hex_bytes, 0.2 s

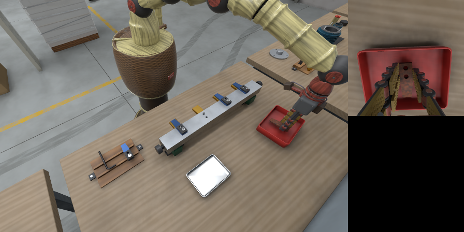R 456 582 386, 0 100 0, -73 0 -69, 25. Base. Camera 1501, -2 80 60, 100 3 0

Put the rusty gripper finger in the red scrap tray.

7F47F8871800800800DE1800800800
